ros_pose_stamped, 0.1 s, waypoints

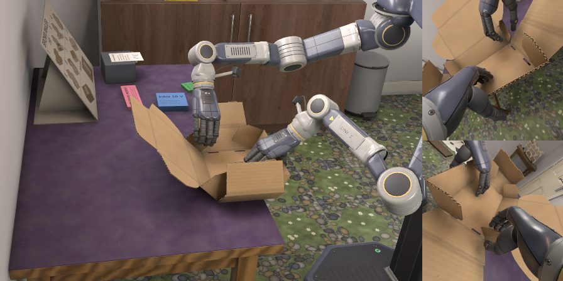R 634 -108 55, 7 0 -100, -5 100 -1, 36, tips 15 21 124, 21 72 126, 4 72 125, -12 73 122, -27 75 110. L 492 8 15, 5 -10 -99, -100 -1 -5, 91, tips 15 7 124, 21 -100 125, 4 -99 125, -12 -100 121, -27 -99 105. Base. Camera 968 1250 876, -21 -83 -51, -98 21 7
right_pose: {position: {x: 0.6343, y: -0.1078, z: 0.0554}, orientation: {x: -0.024, y: 0.999, z: -0.002, w: 0.036}}
right_gripper: {position: 0.0360}
right_thumb: {thumb_x: 0.0146, thumb_y: 0.0214, thumb_z: 0.1243}
right_index: {index_x: 0.0208, index_y: 0.0724, index_z: 0.1257}
right_middle: {middle_x: 0.0042, middle_y: 0.0724, middle_z: 0.1251}
right_ring: {ring_x: -0.0123, ring_y: 0.0729, ring_z: 0.1219}
right_little: {little_x: -0.0273, little_y: 0.0750, little_z: 0.1096}
left_pose: {position: {x: 0.4919, y: 0.0085, z: 0.0155}, orientation: {x: 0.707, y: -0.704, z: 0.055, w: 0.019}}
left_gripper: {position: 0.0907}
left_thumb: {thumb_x: 0.0146, thumb_y: 0.0067, thumb_z: 0.1240}
left_index: {index_x: 0.0209, index_y: -0.0995, index_z: 0.1252}
left_middle: {middle_x: 0.0040, middle_y: -0.0986, middle_z: 0.1247}
left_ring: {ring_x: -0.0122, ring_y: -0.1003, ring_z: 0.1215}
left_little: {little_x: -0.0274, little_y: -0.0990, little_z: 0.1051}
base: {forward: 0.0000, left: 0.0000, turn_left: 0.000}

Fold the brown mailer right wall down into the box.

right_pose: {position: {x: 0.6374, y: -0.1070, z: 0.0541}, orientation: {x: -0.025, y: 0.999, z: -0.002, w: 0.035}}
right_gripper: {position: 0.0354}
right_thumb: {thumb_x: 0.0147, thumb_y: 0.0212, thumb_z: 0.1243}
right_middle: {middle_x: 0.0042, middle_y: 0.0725, middle_z: 0.1251}
right_ring: {ring_x: -0.0122, ring_y: 0.0720, ring_z: 0.1219}
right_little: {little_x: -0.0273, little_y: 0.0752, little_z: 0.1096}
left_pose: {position: {x: 0.4891, y: 0.0085, z: -0.0001}, orientation: {x: 0.708, y: -0.704, z: 0.034, w: 0.039}}
left_gripper: {position: 0.0930}
left_thumb: {thumb_x: 0.0145, thumb_y: 0.0066, thumb_z: 0.1240}
left_index: {index_x: 0.0210, index_y: -0.0996, index_z: 0.1252}
left_middle: {middle_x: 0.0039, middle_y: -0.1052, middle_z: 0.1275}
left_ring: {ring_x: -0.0122, ring_y: -0.1012, ring_z: 0.1214}
left_little: {little_x: -0.0277, little_y: -0.1003, little_z: 0.1045}
base: {forward: 0.0001, left: 0.0001, turn_left: 0.000}
